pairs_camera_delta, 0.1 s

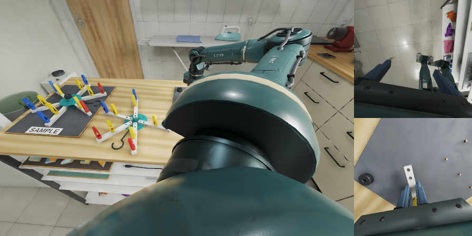R 87 -114 704, -1 71 71, 78 44 -44, 15. L -374 390 24, 0 71 71, 43 -64 64, 110. Base. Head -65 45. Camera 459, 0 -71 -70

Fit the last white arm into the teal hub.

R: position x=-27 y=+6 z=-9 rotation rx=+0.0 ry=-13.8 rz=-13.7 grip=-15 | L: position x=+0 y=+0 z=+0
